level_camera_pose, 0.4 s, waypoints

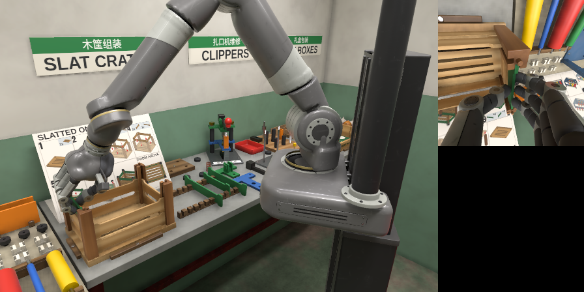R -381 415 721, -48 87 14, -73 -30 -62, 7, tips 0 -13 175, 30 14 177, 0 17 178, -30 12 178. Base. Camera 570, 0 34 94, 100 0 0
R405604430452587514427470438007t500500500i500500500m500500500r500500500 B500500500

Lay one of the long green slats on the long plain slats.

R405603430452587514427470438019t500491501i500505501m500502500r500508500
